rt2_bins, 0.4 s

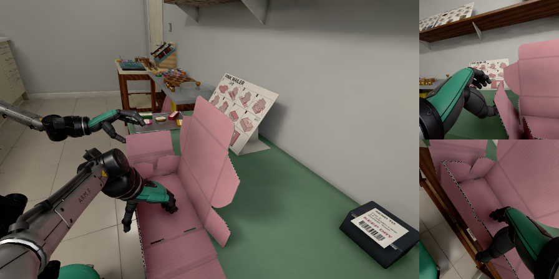R 417 -62 24, -10 -6 -99, 91 39 -12, 96, tips 16 -8 123, 21 106 124, 4 107 125, -13 107 122, -28 104 102. L 435 194 141, 78 -34 -53, -63 -40 -67, 58, tips 14 -10 124, 21 -83 125, 4 -84 125, -12 -84 122, -27 -83 111. Base. Camera 375 -423 457, 43 76 -49, 89 -44 9

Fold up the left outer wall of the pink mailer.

0 128 128 128 128 128 128 0 129 128 128 128 128 128 128 128 128 128 128 128 128 128 128 132 123 104 86 129 128 105 128 127 128 128 128 128 128 128 128 128 128 128 128 128 128 128 128 128
